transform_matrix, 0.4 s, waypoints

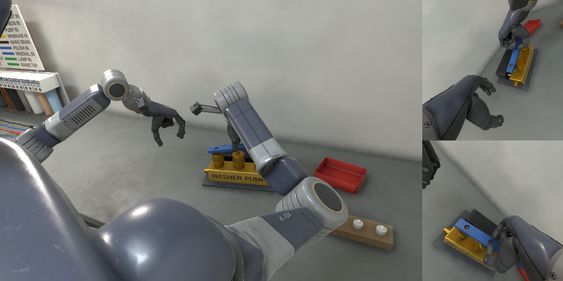R 615 23 138, 0 0 -100, 95 32 0, 10, tips 19 29 107, 18 63 108, 6 44 65, -9 40 58, -21 40 53. L 532 220 172, 0 -1 -100, -93 37 0, 56, tips 15 -11 125, 24 -82 125, 6 -82 125, -10 -40 66, -21 -39 60. Base. Camera -1 -334 594, 69 51 -51, 54 -84 -11
right matrix: -0.316 0.949 -0.003 0.615 0.949 0.316 -0.002 0.023 -0.001 -0.003 -1.000 0.138; gripper: 0.010; thumb: 0.019 0.029 0.107; index: 0.018 0.063 0.108; middle: 0.006 0.044 0.065; ring: -0.009 0.040 0.058; little: -0.021 0.040 0.053
left matrix: -0.371 -0.928 0.000 0.532 -0.928 0.371 -0.008 0.220 0.007 -0.003 -1.000 0.172; gripper: 0.056; thumb: 0.015 -0.011 0.125; index: 0.024 -0.082 0.125; middle: 0.006 -0.082 0.125; ring: -0.010 -0.040 0.066; little: -0.021 -0.039 0.060
base: 0.000 0.000 0.000

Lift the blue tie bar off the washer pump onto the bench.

right matrix: -0.318 0.948 0.001 0.581 0.948 0.318 0.000 -0.059 -0.001 0.001 -1.000 0.148; gripper: 0.000; thumb: 0.018 0.040 0.101; index: 0.020 0.050 0.102; middle: 0.006 0.045 0.063; ring: -0.010 0.041 0.057; little: -0.021 0.041 0.052
left matrix: -0.371 -0.929 0.000 0.532 -0.928 0.371 -0.007 0.218 0.006 -0.003 -1.000 0.172; middle: 0.007 -0.083 0.125; ring: -0.010 -0.040 0.067
base: 0.000 0.000 -0.001
